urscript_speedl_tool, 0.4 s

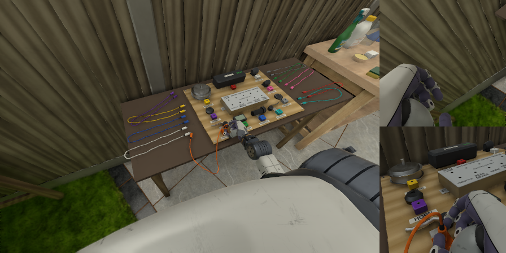R 184 631 425, -60 70 38, 39 -16 91, 1, tips 22 36 106, 19 58 108, 6 45 63, -10 43 56, -22 42 51. L -563 338 66, 0 100 0, 37 0 -93, 10, tips 17 -29 107, 18 -65 108, 6 -43 74, -10 -40 66, -21 -40 59. Base. Head -22 55. Camera 1474, 0 82 57, 100 0 0

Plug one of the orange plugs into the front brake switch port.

speedl(in_tool([0.000, 0.001, 0.003, 0.42, 0.09, -0.47]), a=5) # right
rq_move(255) # right
set_thumb([0.000, 0.000, 0.000]) # right
set_index([0.000, 0.000, 0.000]) # right
set_middle([0.000, 0.000, 0.000]) # right
set_ring([0.000, 0.000, 0.000]) # right
set_little([0.000, 0.000, 0.000]) # right
speedl(in_tool([0.000, 0.000, 0.000, 0.00, 0.00, 0.00]), a=5) # left
rq_move(228) # left
set_thumb([0.000, 0.000, 0.000]) # left
set_index([0.000, 0.000, 0.000]) # left
set_middle([0.000, 0.000, 0.000]) # left
set_ring([0.000, 0.000, 0.000]) # left
set_little([0.000, 0.000, 0.000]) # left
set_base([0.000, 0.000, 0.000])
set_head([0.00, 0.00])
